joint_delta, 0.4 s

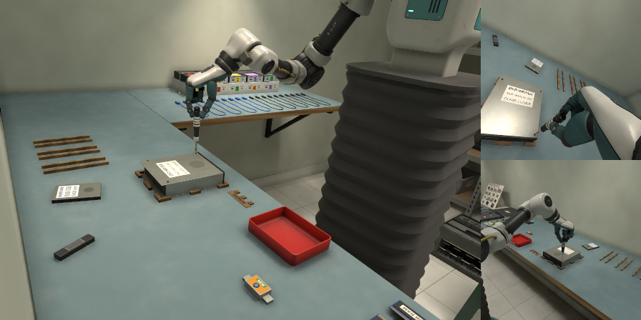R joints -8 32 117 5 -72 45, 415 -393 958, 9 -1 -100, 87 -49 9, 2, tips 22 36 123, 16 61 125, 7 45 63, -10 43 57, -20 38 54. Torso joints 456. Base. Camera 978 338 1226, -66 -64 -40, -72 68 9

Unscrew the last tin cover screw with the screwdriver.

R498496493500503497498t497527488i505471486m500500500r500500500l500500500 B500500500
